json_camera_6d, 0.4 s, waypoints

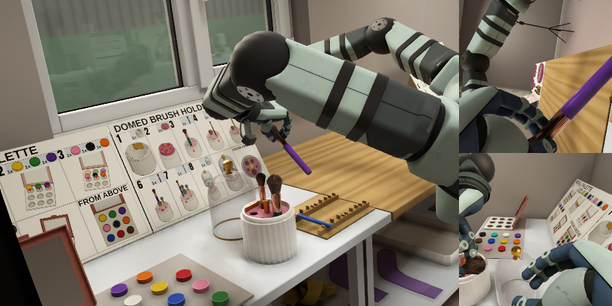R 88 -89 1099, 27 84 -47, -95 17 -25, 18, tips 13 24 104, 20 55 106, 5 55 105, -8 34 55. L 111 -40 1002, 20 61 76, -86 49 -17, 11, tips 13 -29 104, 20 -52 105, 5 -53 104, -9 -36 47. Base. Camera 469, -12 -95 -28
{"right": {"position": [0.088, -0.089, 1.099], "rotation": [0.132, -0.514, -0.848, -0.953, 0.171, -0.252], "gripper": 0.018, "thumb": [0.013, 0.024, 0.104], "index": [0.020, 0.055, 0.106], "middle": [0.005, 0.055, 0.105], "ring": [-0.008, 0.034, 0.055]}, "left": {"position": [0.111, -0.040, 1.002], "rotation": [0.476, 0.620, -0.623, -0.856, 0.489, -0.167], "gripper": 0.011, "thumb": [0.013, -0.029, 0.104], "index": [0.020, -0.052, 0.105], "middle": [0.005, -0.053, 0.104], "ring": [-0.009, -0.036, 0.047]}, "base": [0.000, 0.000, 0.000]}

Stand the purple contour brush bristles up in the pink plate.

{"right": {"position": [0.088, -0.089, 1.099], "rotation": [0.132, -0.514, -0.848, -0.953, 0.171, -0.252], "gripper": 0.018, "thumb": [0.013, 0.025, 0.104], "index": [0.020, 0.055, 0.106], "middle": [0.005, 0.055, 0.105], "ring": [-0.008, 0.034, 0.055]}, "left": {"position": [0.043, -0.085, 0.922], "rotation": [0.309, 0.900, -0.308, -0.910, 0.374, 0.181], "gripper": 0.000, "thumb": [0.015, -0.047, 0.097], "index": [0.018, -0.042, 0.102], "middle": [0.005, -0.045, 0.101], "ring": [-0.009, -0.036, 0.047]}, "base": [0.000, 0.000, 0.000]}
